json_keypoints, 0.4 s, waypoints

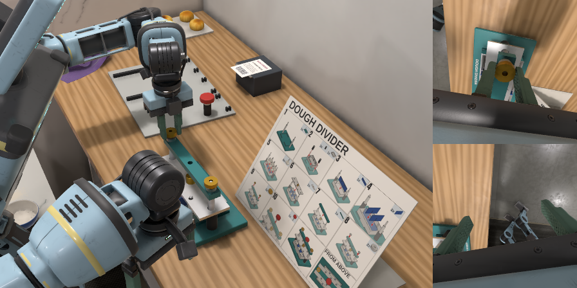R 469 -363 1058, 0 0 -100, -64 -77 0, 110. L 434 138 986, 1 0 -100, 88 48 0, 29. Base. Camera 577 -953 1789, -2 79 -61, 100 2 -1
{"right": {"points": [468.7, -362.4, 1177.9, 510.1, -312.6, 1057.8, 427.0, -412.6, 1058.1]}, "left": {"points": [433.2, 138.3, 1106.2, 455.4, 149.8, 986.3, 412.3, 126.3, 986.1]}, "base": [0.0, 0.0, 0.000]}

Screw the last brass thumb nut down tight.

{"right": {"points": [468.4, -362.4, 1178.3, 509.8, -312.6, 1058.2, 426.7, -412.6, 1058.5]}, "left": {"points": [432.4, 138.4, 1105.3, 458.1, 153.6, 985.3, 407.8, 122.7, 985.2]}}
